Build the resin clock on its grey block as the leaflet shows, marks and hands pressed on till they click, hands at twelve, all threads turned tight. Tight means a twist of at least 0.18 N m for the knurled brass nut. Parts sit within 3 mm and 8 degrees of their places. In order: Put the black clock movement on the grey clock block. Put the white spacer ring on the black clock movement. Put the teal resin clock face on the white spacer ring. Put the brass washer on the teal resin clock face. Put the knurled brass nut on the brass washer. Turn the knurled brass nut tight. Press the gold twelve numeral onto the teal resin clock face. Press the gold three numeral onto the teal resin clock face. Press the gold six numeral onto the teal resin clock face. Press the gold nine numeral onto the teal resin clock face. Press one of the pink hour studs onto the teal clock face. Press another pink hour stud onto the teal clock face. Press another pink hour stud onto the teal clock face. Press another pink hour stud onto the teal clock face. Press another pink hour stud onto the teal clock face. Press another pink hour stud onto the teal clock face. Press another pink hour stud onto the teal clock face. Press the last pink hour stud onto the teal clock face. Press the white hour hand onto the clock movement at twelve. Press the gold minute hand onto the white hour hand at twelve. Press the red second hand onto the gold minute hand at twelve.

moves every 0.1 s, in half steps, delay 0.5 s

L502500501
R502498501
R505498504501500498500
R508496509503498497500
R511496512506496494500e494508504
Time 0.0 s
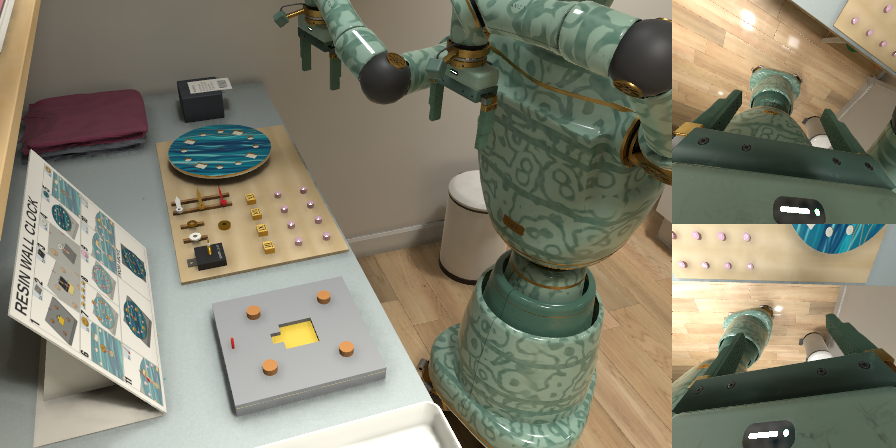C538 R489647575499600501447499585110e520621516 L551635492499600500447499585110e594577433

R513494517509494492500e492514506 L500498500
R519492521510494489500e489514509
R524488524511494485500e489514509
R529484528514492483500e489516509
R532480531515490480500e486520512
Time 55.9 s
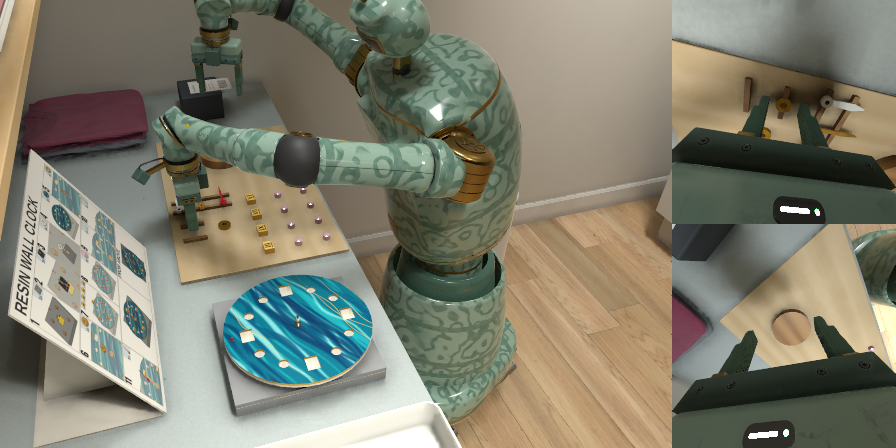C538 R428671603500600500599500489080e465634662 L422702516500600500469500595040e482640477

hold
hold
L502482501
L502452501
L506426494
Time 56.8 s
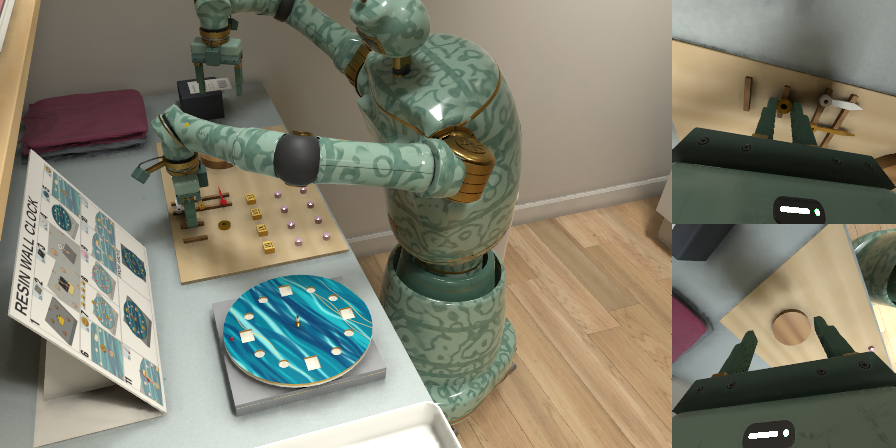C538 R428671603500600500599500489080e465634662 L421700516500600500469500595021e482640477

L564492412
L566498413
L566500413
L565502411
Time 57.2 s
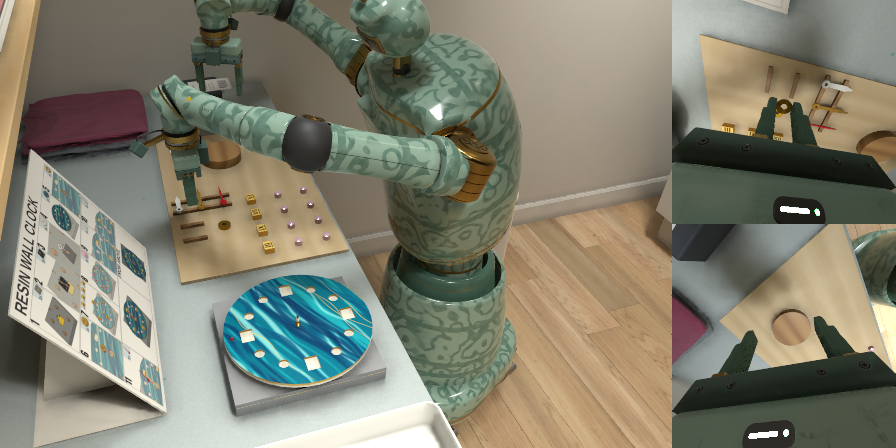C538 R428671604500600500599500489080e465634662 L427683508499600500469500595021e489629468

L565502411502500497500
L564500412
L566500413499500497500
L566500413
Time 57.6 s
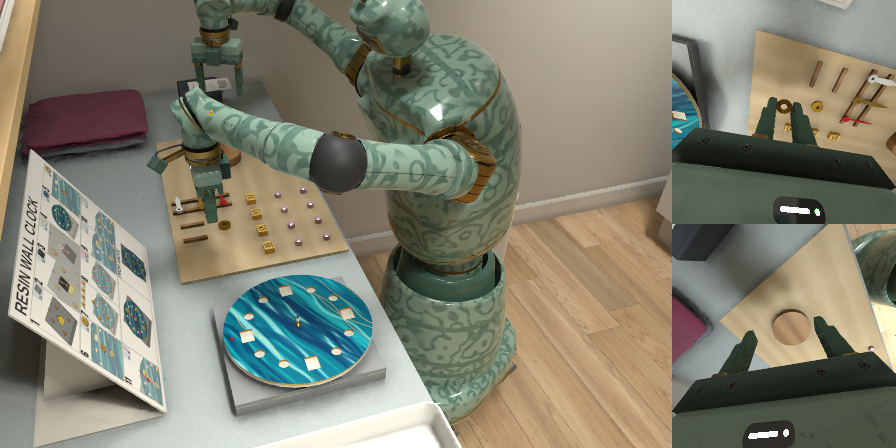C538 R428671603500600500599500489080e465634662 L439682491499600500469500595021e498627453

L564502412
L564502412
L564500412
L566502413
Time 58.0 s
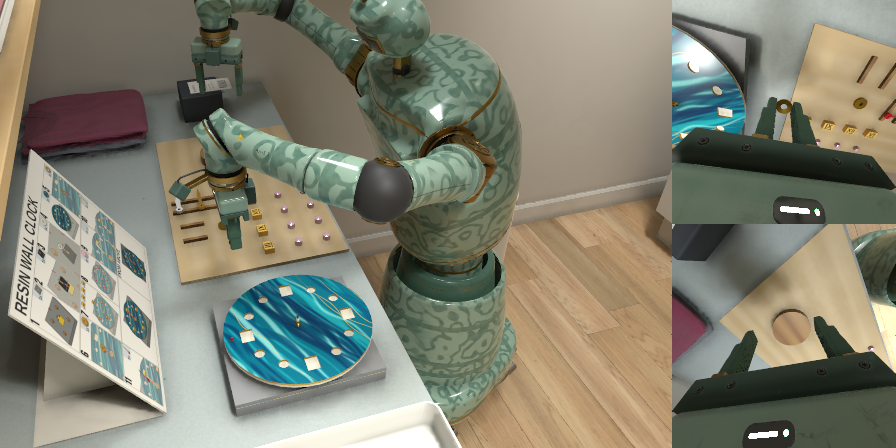C538 R428671603500600500599500489080e465634662 L453682472499600501469499595021e514629436

L563504414501500498500
L554514427
L537526452
L521526475
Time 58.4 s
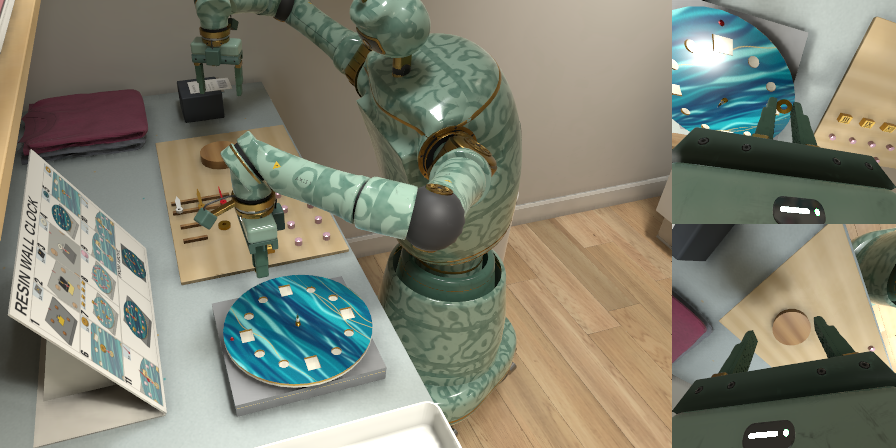C538 R428671603500600500599500489080e465634662 L466682452499600500469500595021e531633425

L508512491
hold
hold
hold
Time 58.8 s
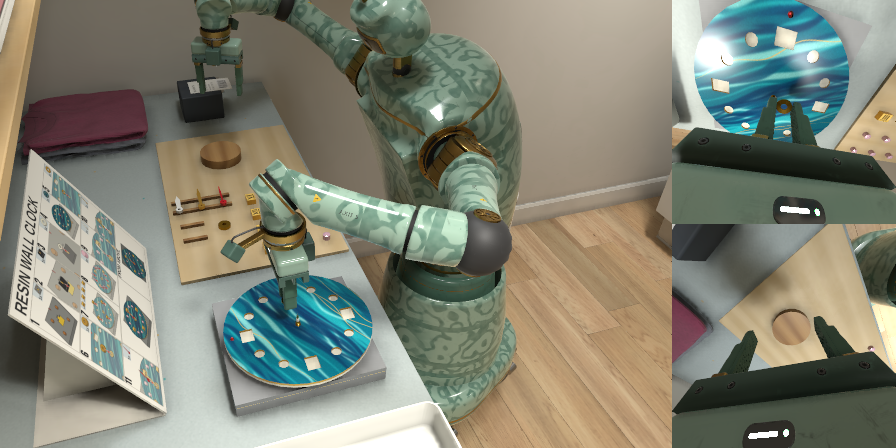C538 R428670603500600500599500489080e465634662 L479685434500600501469499595021e549641419

L503500502
L508502502
L510504503
L508504502
L504506500
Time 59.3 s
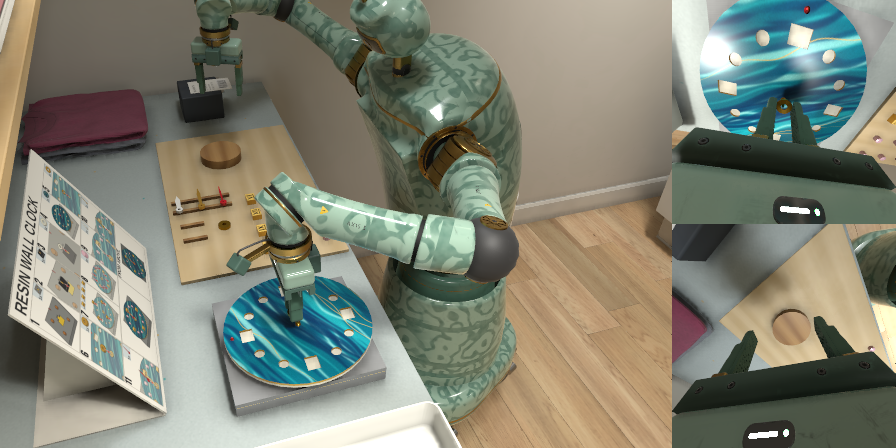C538 R428670603500600500599500489080e465634662 L480686433500600500469500595021e550642419

L500508500
L500508500
L502508501
L502510501
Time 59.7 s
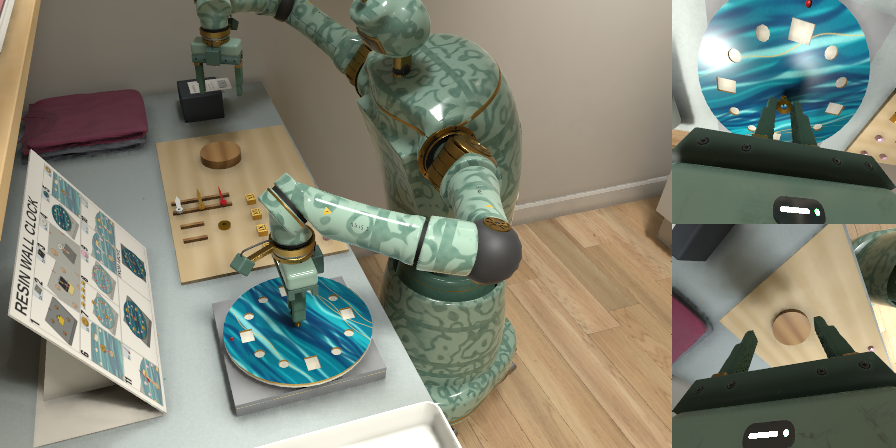C538 R428670603500600500599500489080e465634662 L481687434500600500469500595021e552643419

L500510500
L500508500
L502508501
L502510501
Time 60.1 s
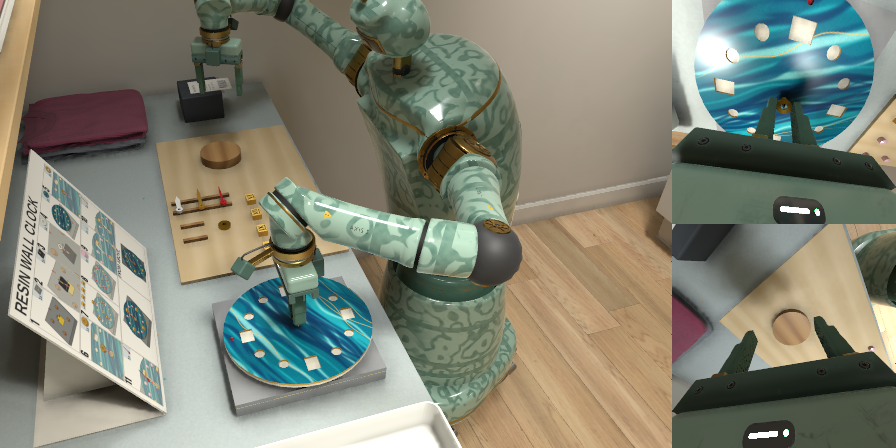C538 R428671603500600500599500489080e465634662 L481689434500600500469500595021e552644419

L502510501
L500510500
hold
L502502501
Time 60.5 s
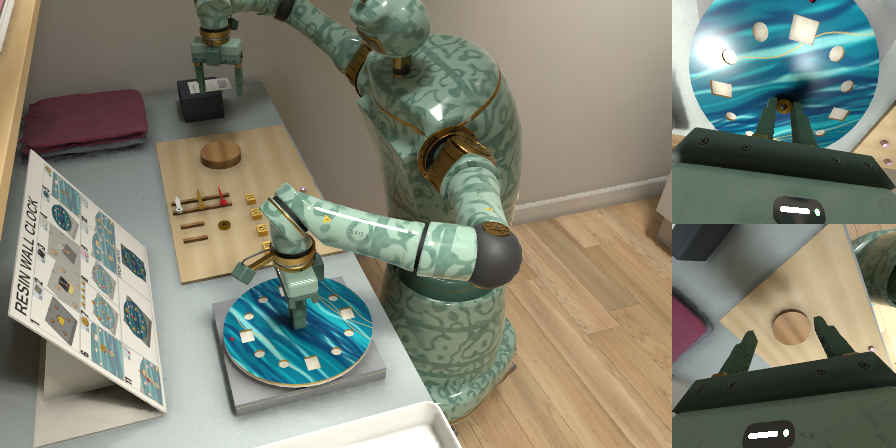C538 R428671603500600500599500489080e465634662 L481692434500600500469500595021e552645419

L502500501
hold
L503500499500500500513
hold
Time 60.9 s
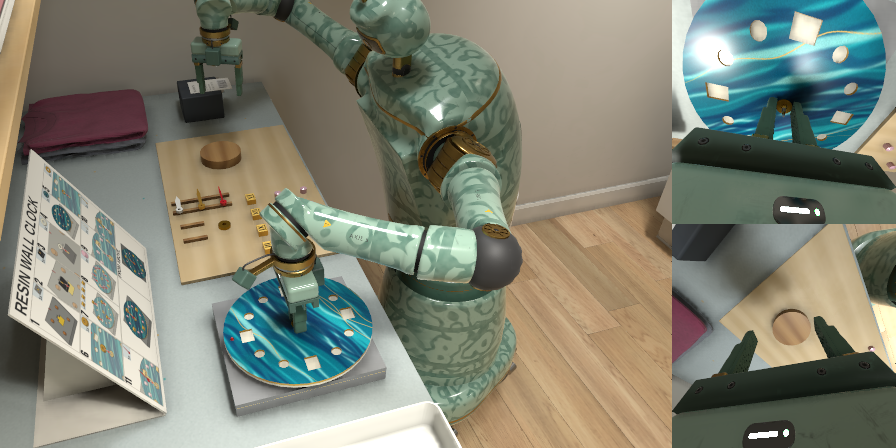C538 R428670603500600500599500489080e465634662 L481694434500600500469500595021e552645418

L500500500
L499484502
L498456503500500500510
L489442524500498500500e481464510
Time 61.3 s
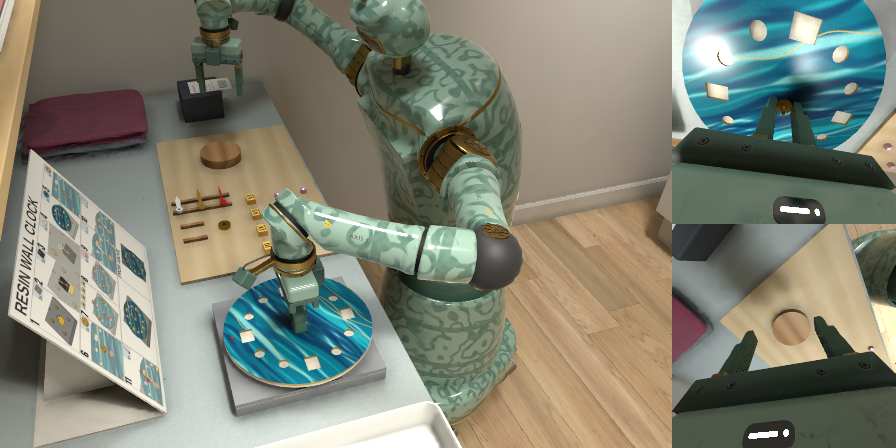C538 R428671603500600500599500489080e465634662 L481694434500600500469500595034e552645418

L474448554500492500500
L462464575498488499500
L456484585500488500500
L454496589500488500500
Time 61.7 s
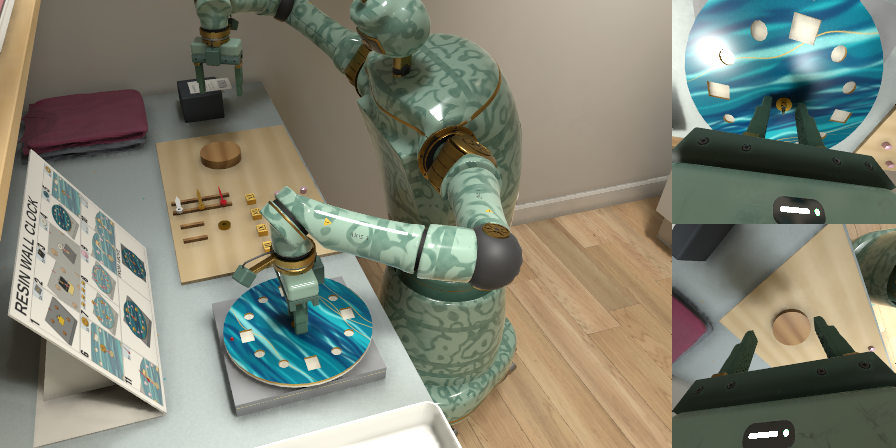C538 R428671603500600500599500489080e465634662 L481690434500600500469500595044e552644419

L454500589500488500500
L453500590500488500500
L453500590501488503500
L452498592501488503500
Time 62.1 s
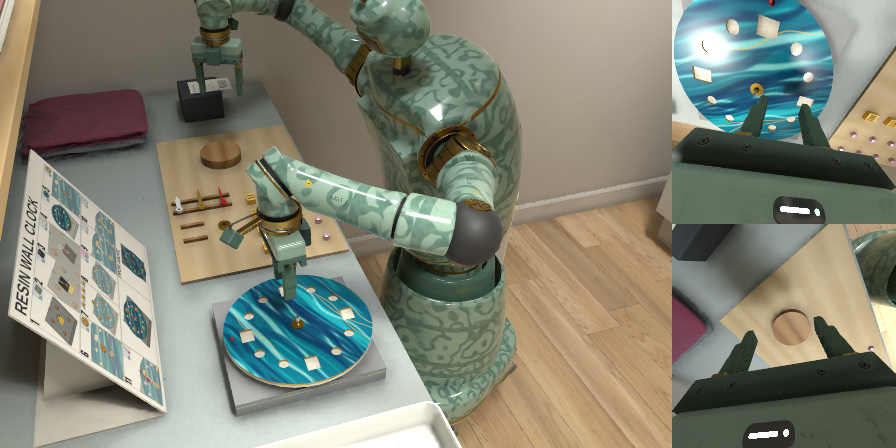C538 R428671603500600500599500489080e465634662 L474682446500600499463501593044e544636421

L453498590502488501500
L454500591502488501500
L453500590501488503500
L453498590501488503500
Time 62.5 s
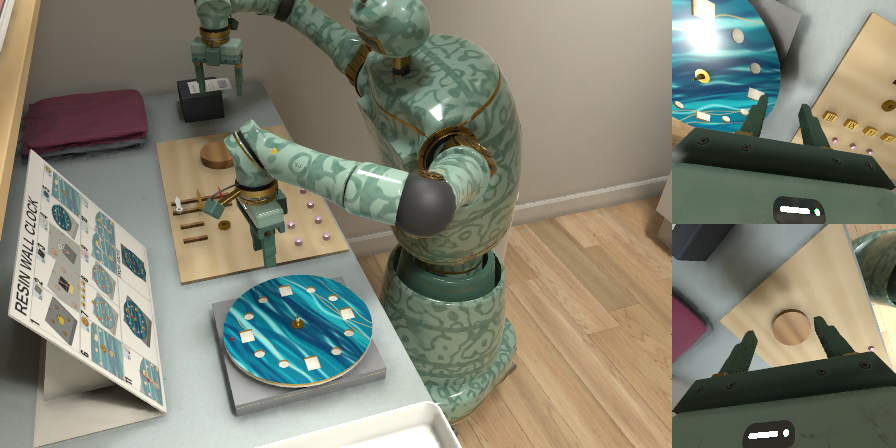C538 R428671603500600500599500489080e465634662 L463682469501600499454501589044e524628431

L453498590499488502500
L453502590499486502500
L454510589501486503500
L463534573502490501500
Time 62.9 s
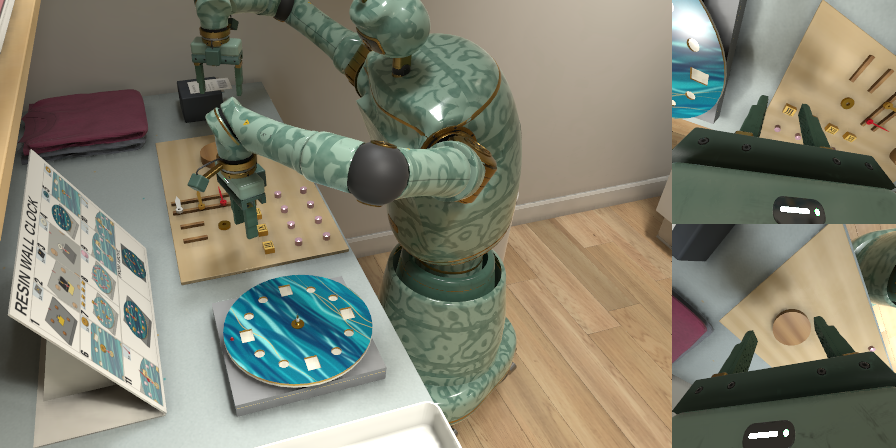C538 R428671603500600500599500489080e465634662 L452682489501600500445501584044e509623444

L473564551502494501500
L484572528
L494560510
L501540503501500503500
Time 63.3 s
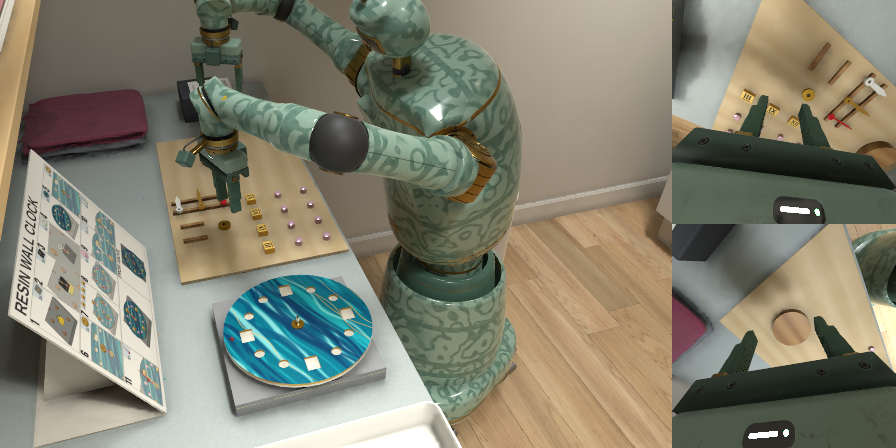C538 R428671603500600500599500489080e465634662 L444682507501600499438501579044e499621457

L503516499
hold
hold
L500500500
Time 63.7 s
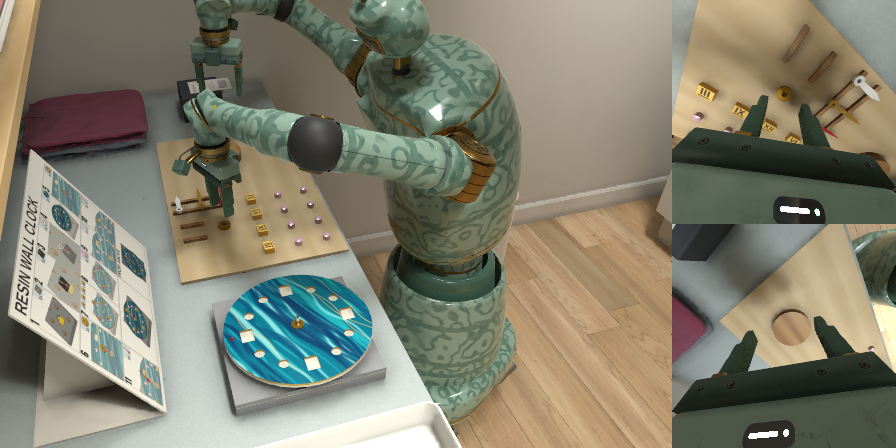C538 R428671603500600500599500489080e465634662 L438697516501600500435501576044e489629467

L500510500
L501520498
L502524497
L501520498
L502512501
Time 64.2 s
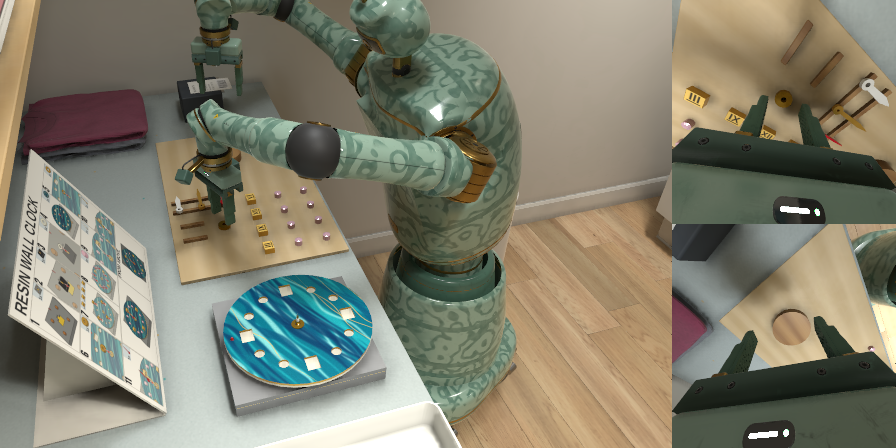C538 R428670603500600500599500489080e465634662 L439699516500600500435500576044e489630466

L502502501
hold
hold
L500498500500500500460
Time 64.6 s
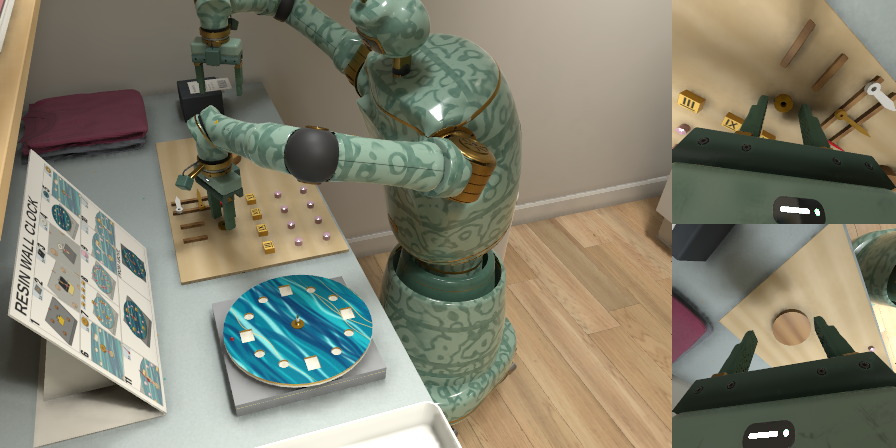C538 R428671603500600500599500489080e465634662 L438703516500600500435500576044e488633466

L502498501500500500460
L503500499500500500460
L503500499500500500490
L500494500500500500490
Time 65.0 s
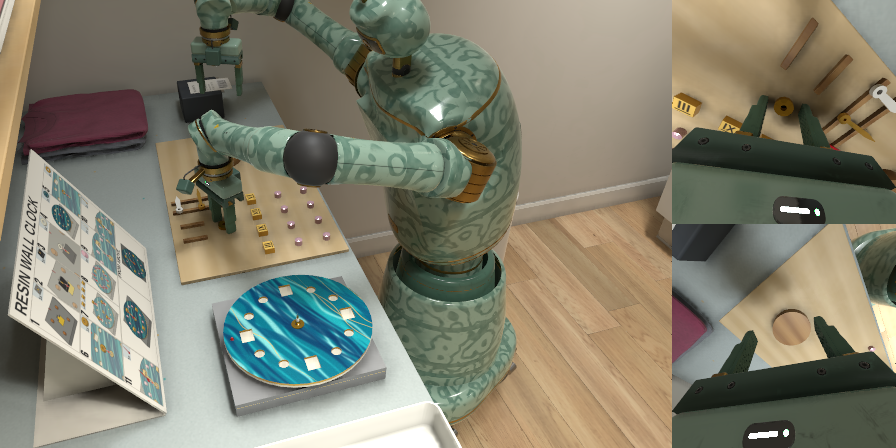C538 R428671603500600500599500489080e465634662 L438704516500600500435500576044e488633466

L500472500500500500490
L503444499
L505420496
L508412486
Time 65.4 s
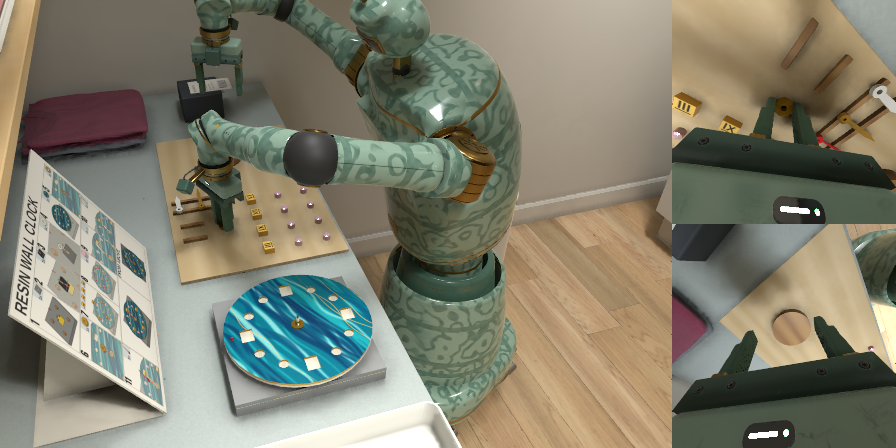C538 R428671603500600500599500489080e465634662 L438704516500600500435500576024e488633465

L521426459500492500500
L536452433500482500500
L545476417501478498500
L548492412499478497500
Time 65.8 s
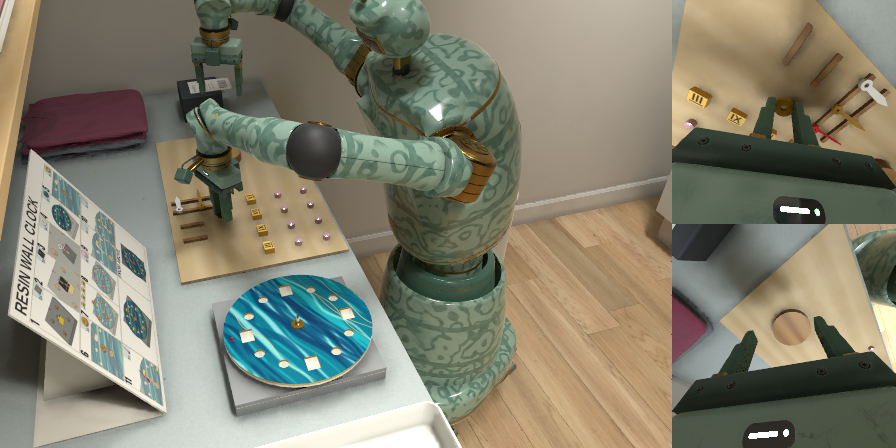C538 R428671603500600500599500489080e465634662 L439696516500600500435500576024e490630466

L551500412499478497500
L551500412498478499500
L550500409500478500500
L549500411501478498500
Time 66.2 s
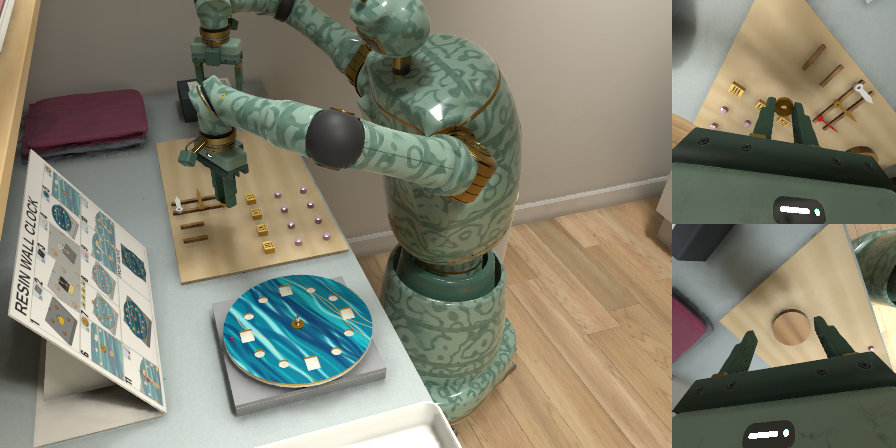C538 R428671603500600500599500489080e465634662 L445682503499600500427499569024e501620455

L549502411499478497500e567522444
L548502412498478499500e569526448
L549502411498478499500e571528453
L552500410499478497500e569536456
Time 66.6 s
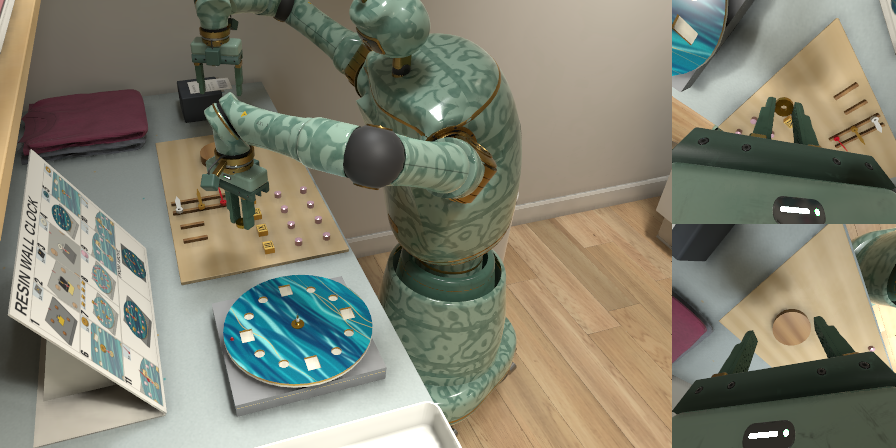C538 R428670603500600500599500489080e465634662 L455682483499600500417499556024e515620441

L549502411499478497500e565538463
L549502411498478499500e566538469
L548502412498476499500e564544472
L546506416498476499500
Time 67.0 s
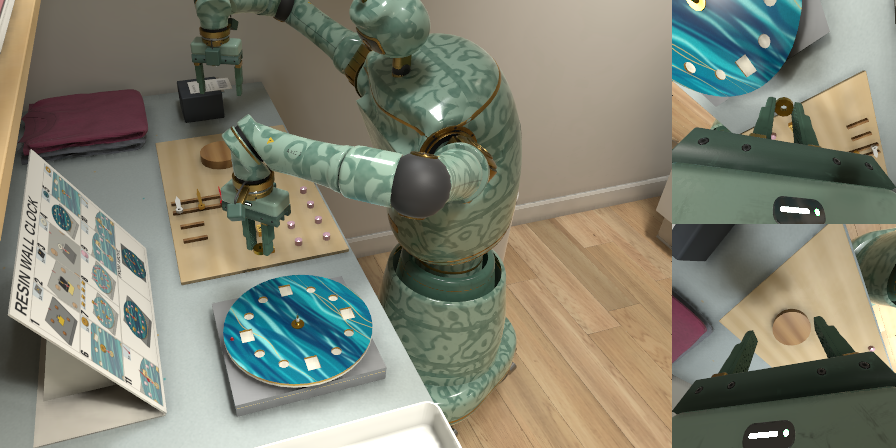C538 R428671603500600500599500489080e465634662 L466682463499600500409499541024e531625429

L534516437498484499500
L522522462
L509516484
L503506495
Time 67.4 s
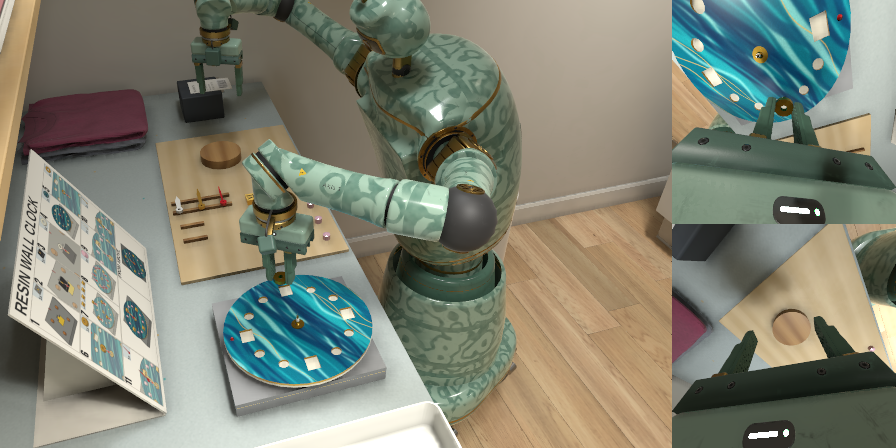C538 R428671603500600500599500489080e465634662 L476682444499600501403499525024e545634422

hold
hold
hold
L501502498
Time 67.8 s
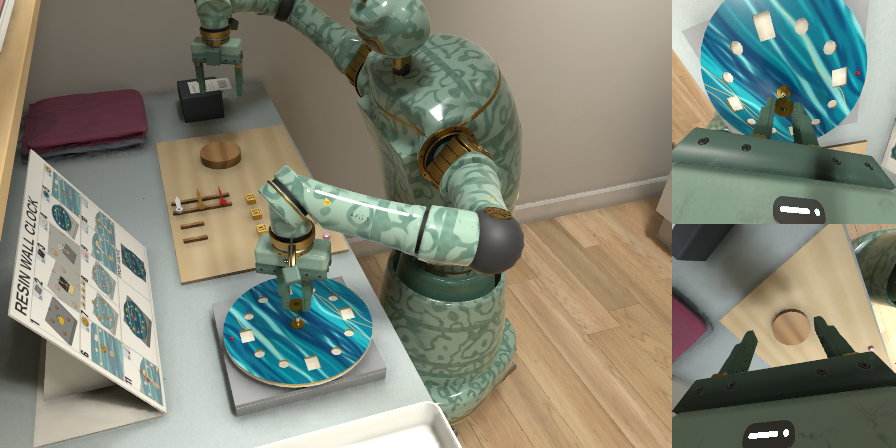C538 R428671603500600500599500489080e465634662 L481685434500600500402500518024e552639420

L501506494
L501506494
L501506498
L500506500
L502508501
L503508499
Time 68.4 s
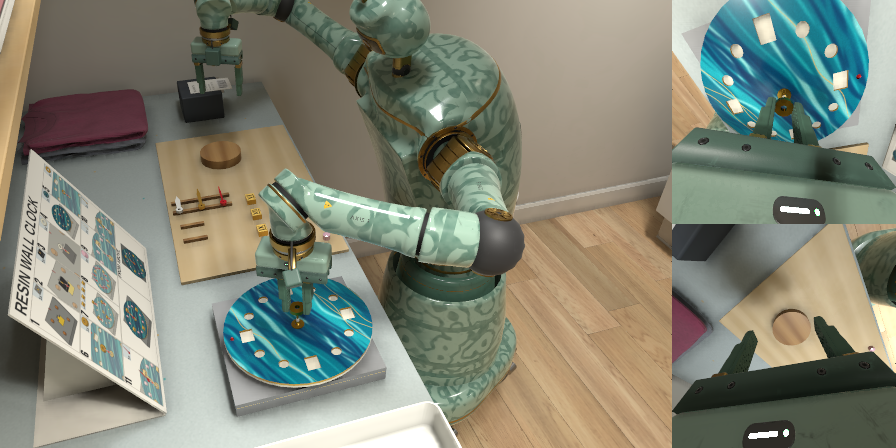C538 R428671603500600500599500489080e465634662 L481686434500600500402500518024e552640420

L502508501
L500508500
L500506500
L500506500
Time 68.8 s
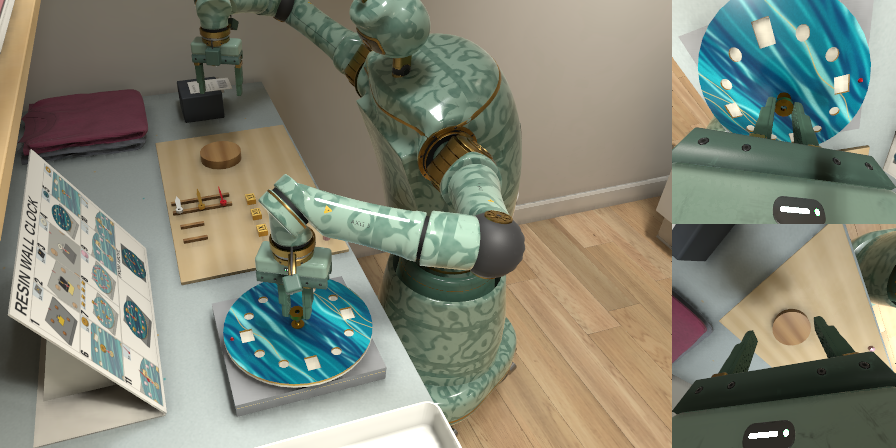C538 R428670603500600500599500489080e465634662 L481688433500600500402500518024e552641419

L502508501
L502508501
L503508499
hold
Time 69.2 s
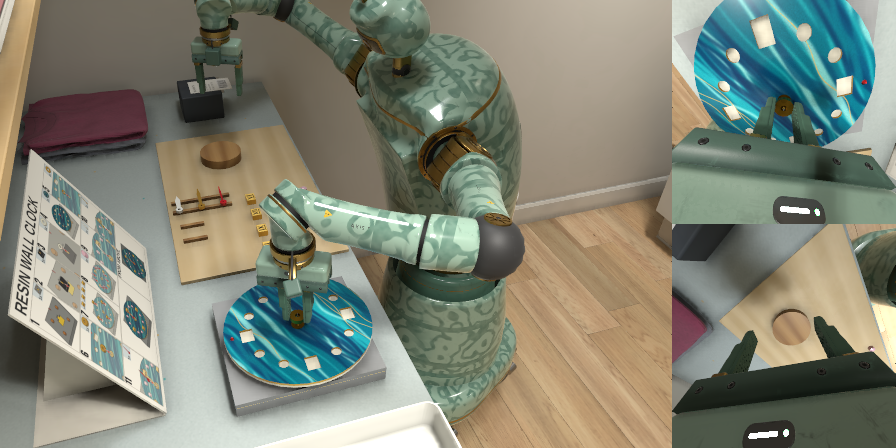C538 R428671603500600500599500489080e465634662 L481690433500600500402500518024e552641419

hold
L500504500
hold
L500504500500502500500
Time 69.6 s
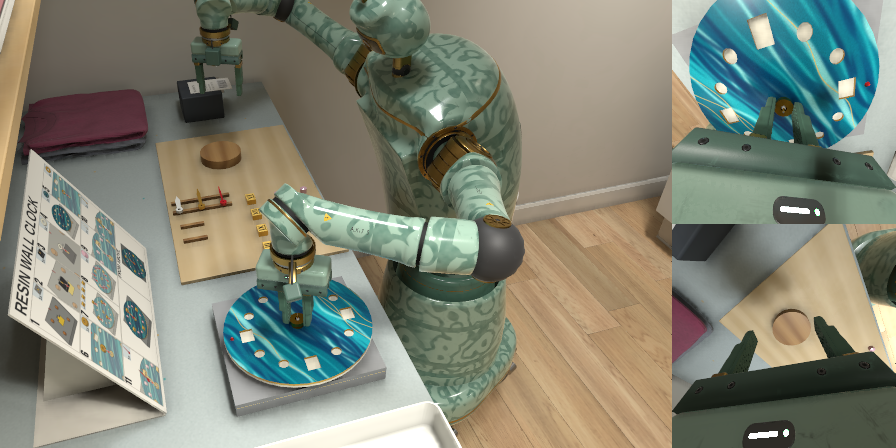C538 R428670603500600500599500489080e465634662 L481692433500600500402500518024e552642419

L501504498502536501500
L501504498502582501500
L501504498502606501500
L501504498502608501500
L503504499502612501500
L503504499502612501500
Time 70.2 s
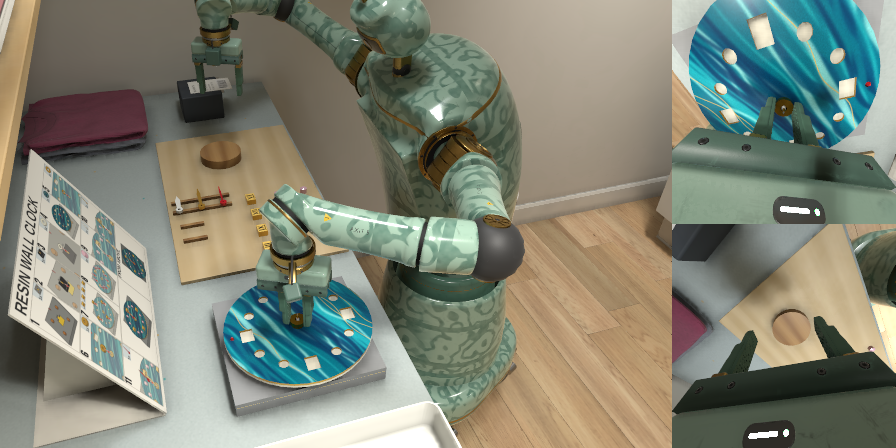C538 R428671603500600500599500489080e465634662 L481692433500600500402500519024e552642419

L501504498503612499500
L501504498501612498500
L501504498500612500500e496504500
L501504498502610501500
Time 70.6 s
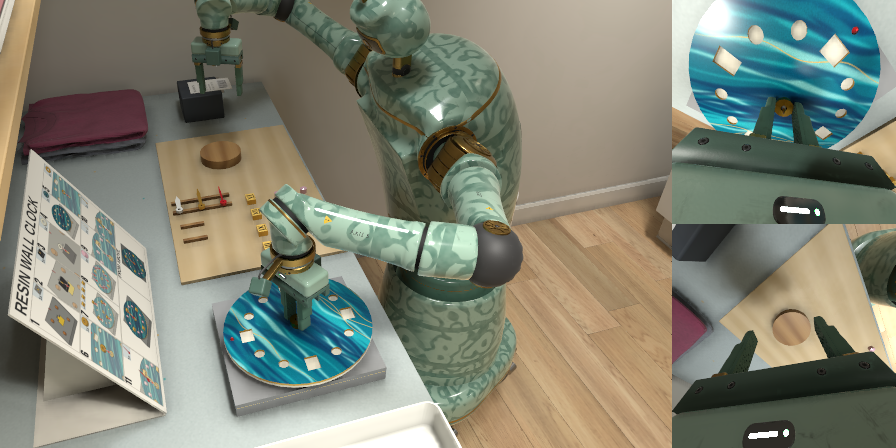C538 R428671604500600500599500489080e465634662 L481692433500600500446500584024e552645418

L501504498503612499500
L501504498503610499500
L501504498502612501500
L502504497502610501500
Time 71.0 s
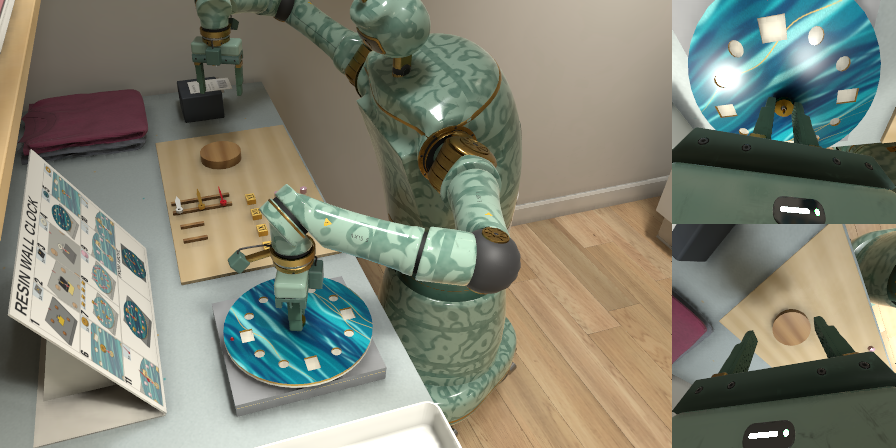C538 R428670604500600500599500489080e465634662 L481692433500600500516500599024e551647418

L500504496502612501500
L499504497500610500500
L499504497500610500500
L499504497502612501500e500502500
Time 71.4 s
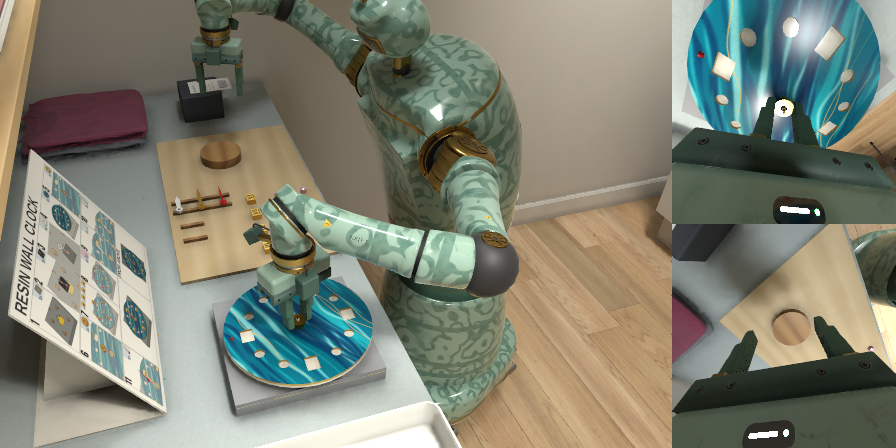C538 R428670604500600500599500489080e465634662 L481692434500600500589500545024e551650418

L499504497502612501500
L499504497502612501500
L499504497502610501500
L499504497502612501500
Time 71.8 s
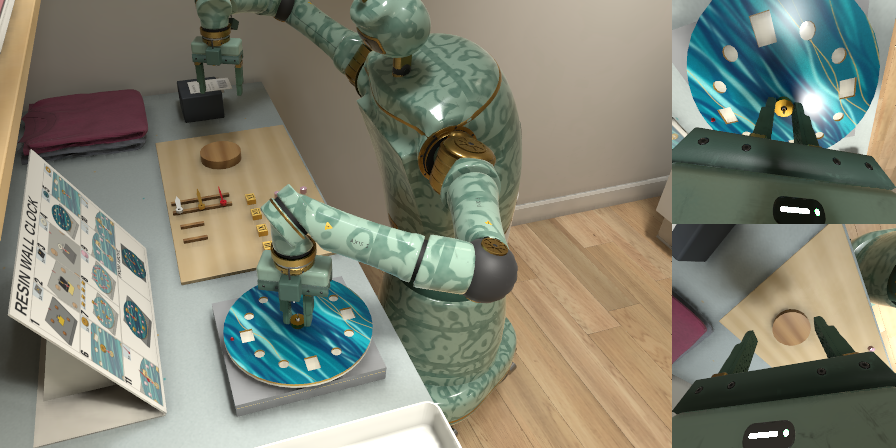C538 R428670604500600500599500489080e465634662 L481692434500600500593500464024e551652418

L499504497502610501500
L498504499502610501500
L498504499503612499500
L498502499503610499500
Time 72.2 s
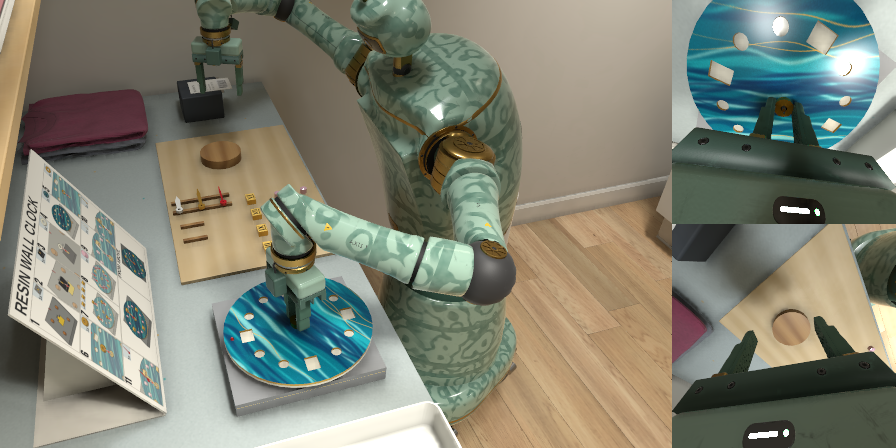C538 R428670603500600500599500489080e465634662 L481692433500600500545500411024e550653418

L498502499502574501500
hold
L498502499500506500500
hold
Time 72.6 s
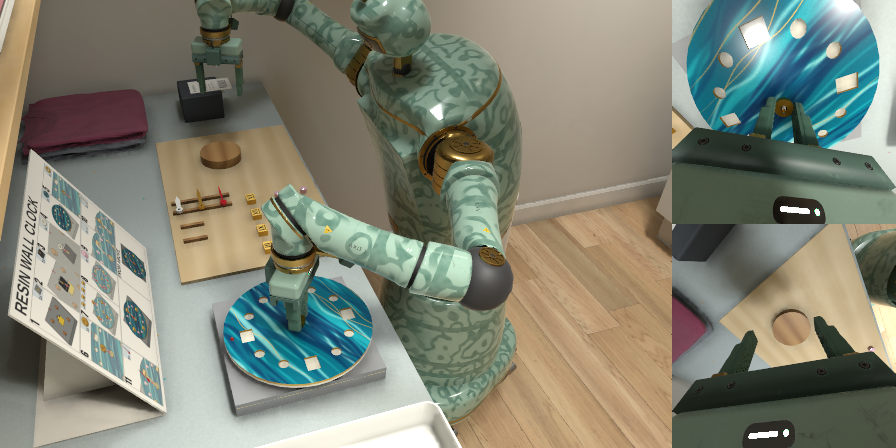C538 R428670603500600500599500489080e465634662 L481692433500600500454500411024e550656418

L500500500500500500500
hold
hold
hold
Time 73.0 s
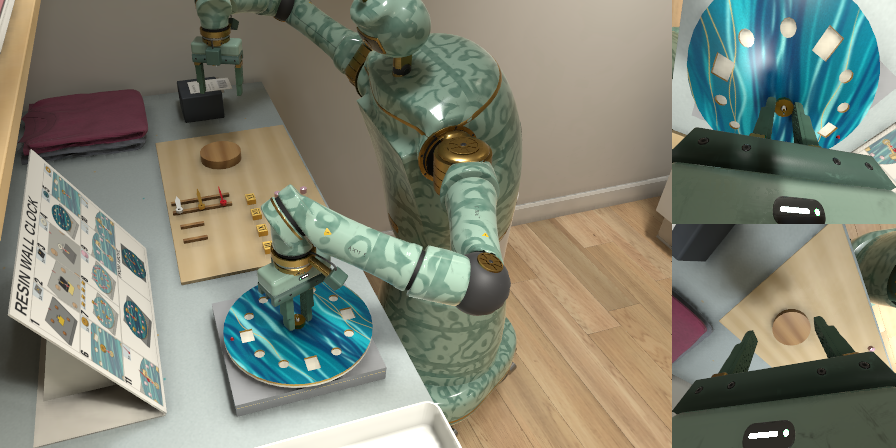C538 R428670603500600500599500489080e465634662 L481692433500600500421500438024e549657418

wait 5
L500500500500454500512
L500502500500408500500
L500502500498390499500
L500500500498390499500
L500500500497392501500
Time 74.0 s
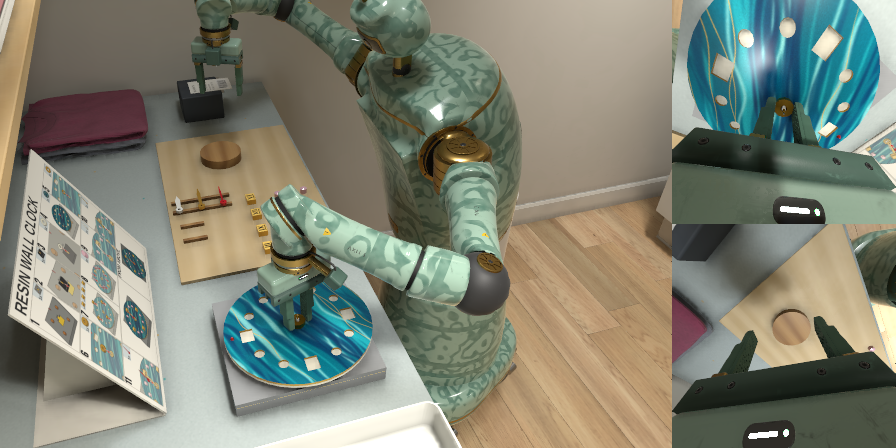C538 R428670603500600500599500489080e465634662 L481692433500600500421500439024e549657418

L502500501497390501500
L502498501500388500500
L502498501500390500500
L502498501498390499500
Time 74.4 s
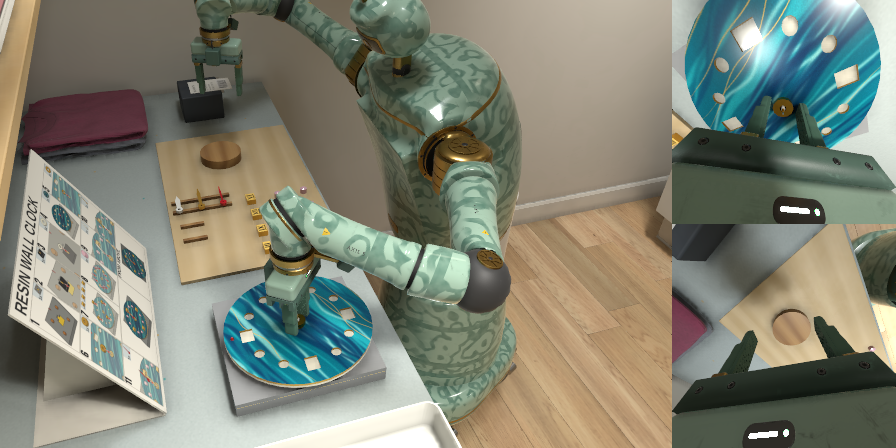C538 R428670603500600500599500489080e465634662 L481693433500600500485500401036e550655418

L500498500498392499500
L500500500498392499500e504484500
L502500501498390499500
L502498501497390501500
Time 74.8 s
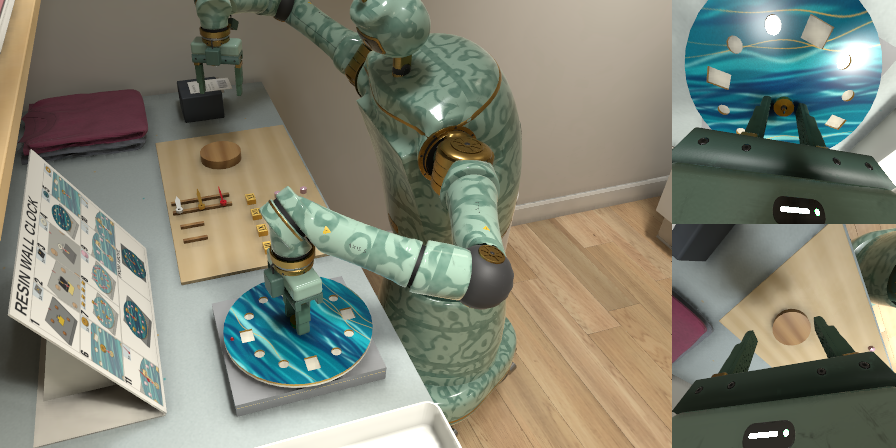C538 R428670603500600500599500489080e465634662 L481693433500600501564500423036e550653418

L502500501498392499500
L500498500498392499500
L500498500498390499500
L502500501498390499500
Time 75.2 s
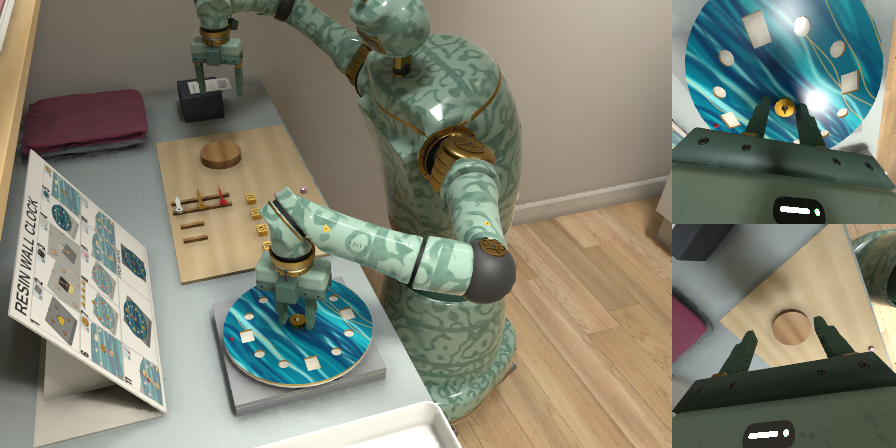C538 R428670603500600500599500489080e465634662 L481693433500600500600500496036e551651418

L502498501498390499500
L502498501498392499500
L500500500498390499500e504484500
L500500500498390499500
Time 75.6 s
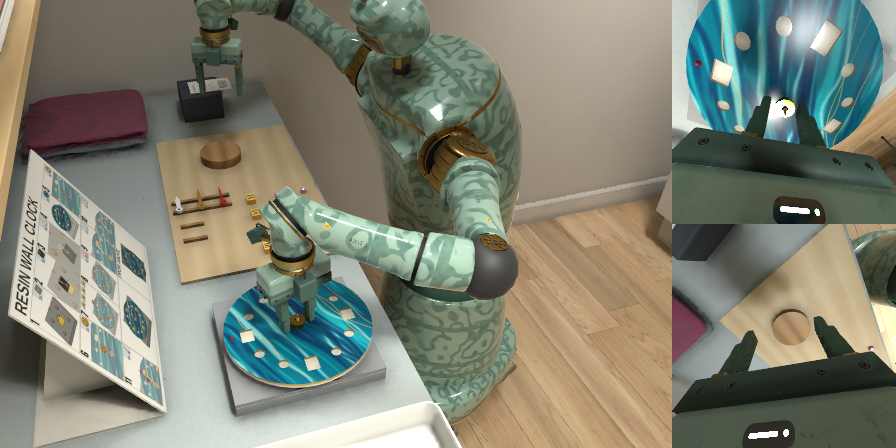C538 R428671603500600500599500489080e465634662 L481693433500600500577500563036e551649418

L502498501497392501500
L502498501497390501500
L500498500500390500500
L500498500500390500500
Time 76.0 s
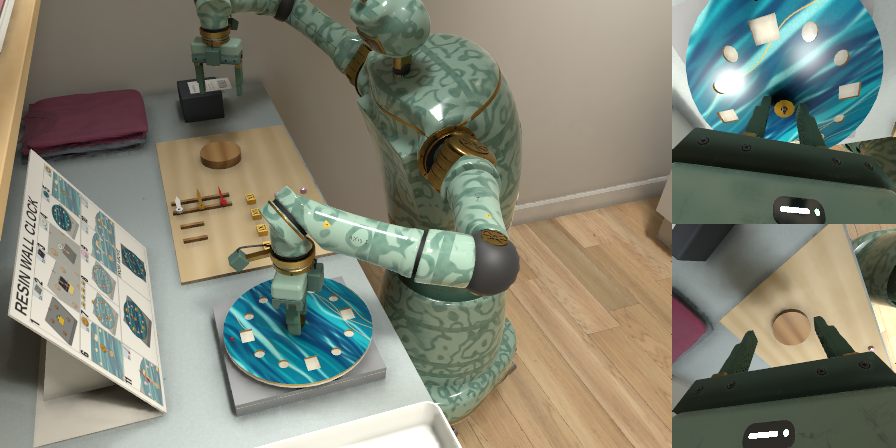C538 R428670603500600500599500489080e465634662 L481693433500600500493500600036e551647418

L502500501498398499500
L502500501498436499500
L502498501500478500500
hold
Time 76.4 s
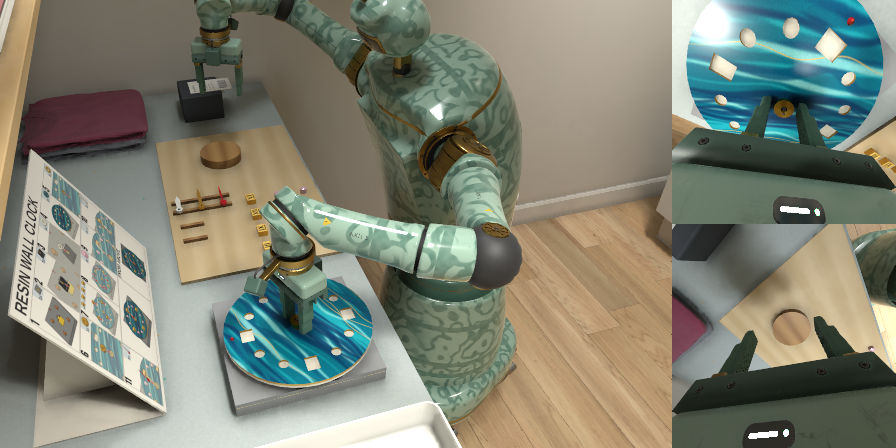C538 R428671603500600500599500489080e465634662 L481693433500600500422500562036e552644419

hold
L500500500500546500464
L500500500502592501500
L500500500502608501500e499506497
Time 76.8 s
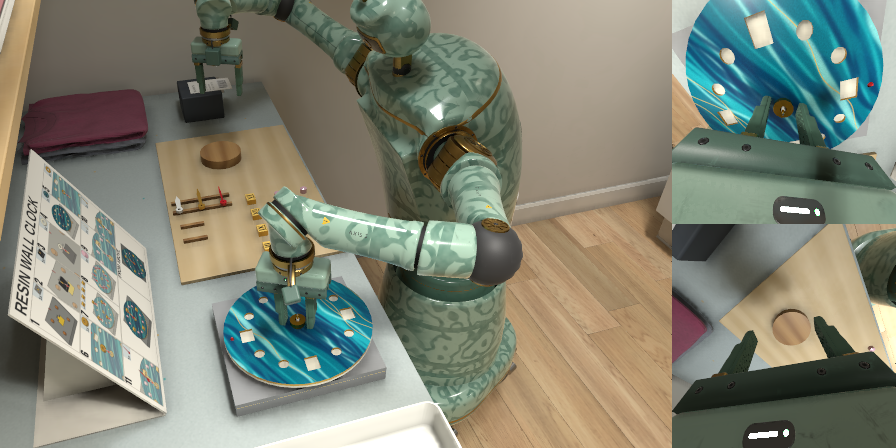C538 R428671603500600500599500489080e465633662 L481693433500600500402500518036e552643419

L503500499502612501500
L500500500502610501500
L500500500502610501500
L500500500502610501500
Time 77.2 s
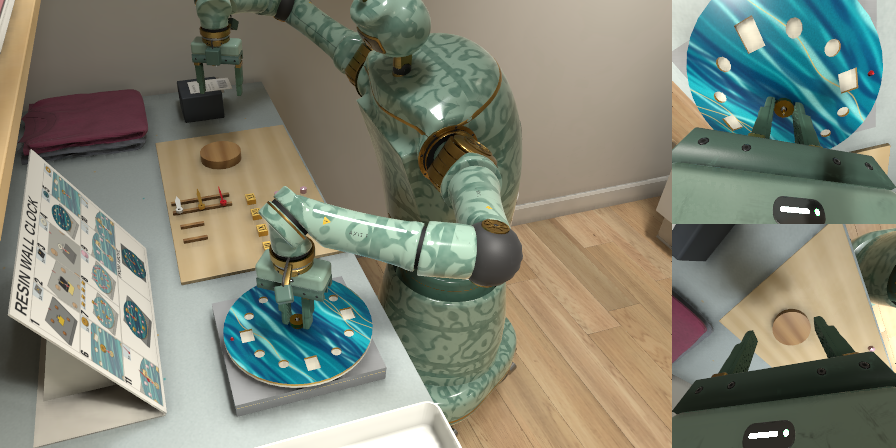C538 R428670603500600500599500489080e465633662 L481693433500600500408500540026e552644419

L500500500502612501500
L500500500503610499500
L501500498503608499500
L501500498502610501500e503504499
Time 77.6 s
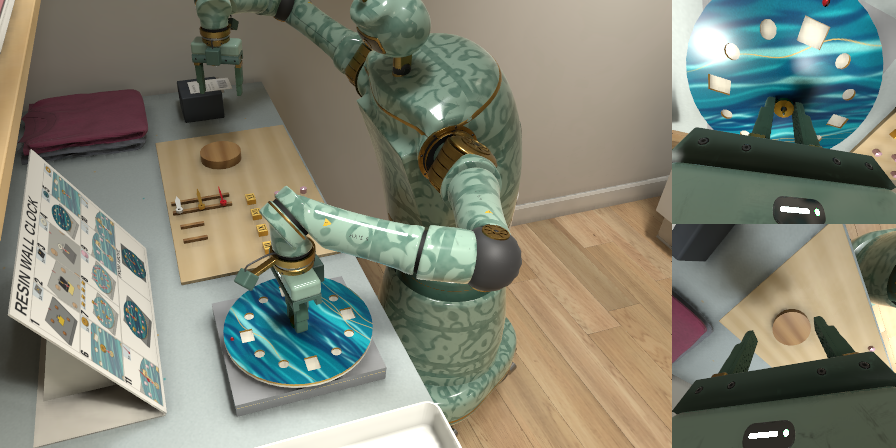C538 R428670603500600500599500489080e465634662 L481693433500600500478500598025e552646418

L501502498502612501500
L501502498502610501500
L501502498501610498500
L501500498501610498500
